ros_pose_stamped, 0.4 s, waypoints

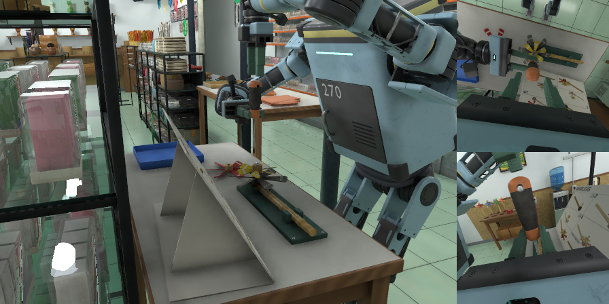R 384 -8 232, 2 100 0, 100 -2 0, 26. L 381 -6 349, 2 1 -100, 2 100 1, 46. Base. Camera 800 932 432, -32 -90 -29, -94 34 -2
right_pose: {position: {x: 0.3837, y: -0.0084, z: 0.2324}, orientation: {x: -0.504, y: -0.496, z: -0.507, w: 0.493}}
right_gripper: {position: 0.0262}
left_pose: {position: {x: 0.3808, y: -0.0061, z: 0.3485}, orientation: {x: 0.009, y: 1.000, z: 0.006, w: 0.008}}
left_gripper: {position: 0.0455}
base: {forward: 0.0000, left: 0.0000, turn_left: 0.000}

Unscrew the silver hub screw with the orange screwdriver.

right_pose: {position: {x: 0.3838, y: -0.0083, z: 0.2325}, orientation: {x: -0.504, y: -0.496, z: -0.507, w: 0.493}}
right_gripper: {position: 0.0000}
left_pose: {position: {x: 0.3801, y: -0.0065, z: 0.2664}, orientation: {x: 0.009, y: 1.000, z: 0.006, w: 0.007}}
base: {forward: -0.0002, left: -0.0002, turn_left: 0.000}
